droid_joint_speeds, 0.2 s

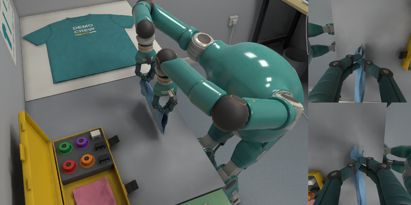R joints 127 97 -65 132 -61 98 77, 367 -251 932, 1 0 -100, -99 16 -1, 0, tips 0 -6 145, 12 5 146, -12 5 146. L joints 149 41 -84 103 -62 85 84, 396 -46 931, 0 0 -100, 99 -15 0, 0, tips 0 7 145, 12 -4 147, -12 -5 146. Torso joints 309. Base. Camera 789 584 1689, -35 -63 -70, -88 48 0

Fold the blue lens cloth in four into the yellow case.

[0.09, -0.49, 0.06, 0.06, 0.03, -0.04, 0.56, 1.00, 0.000, 0.000, 0.000, 0.000, 0.000, 0.000, 0.000, 0.000, 0.000, -0.05, 0.44, 0.04, 0.46, 0.00, 0.01, 0.01, 1.00, 0.000, 0.000, 0.000, 0.000, 0.000, 0.000, 0.000, 0.000, 0.000, 0.000, 0.000, 0.000, 0.00]
